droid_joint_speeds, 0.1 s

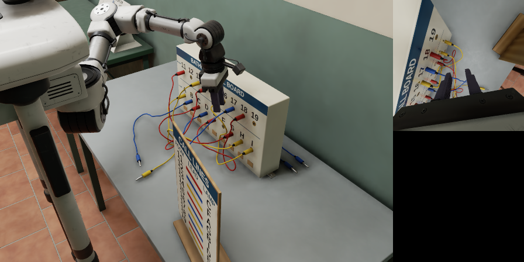R joints -58 108 76 124 -110 -83 -14, 628 -79 284, 9 -11 -99, -82 -58 -1, 32. Torso joints 687. Base. Camera 59 -812 885, 44 66 -60, 83 -56 -2

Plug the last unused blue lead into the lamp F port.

[1.17, 0.01, 0.30, -0.63, 0.06, -0.52, 0.36, 0.71, 0.001, 0.000, 0.000, 0.00]
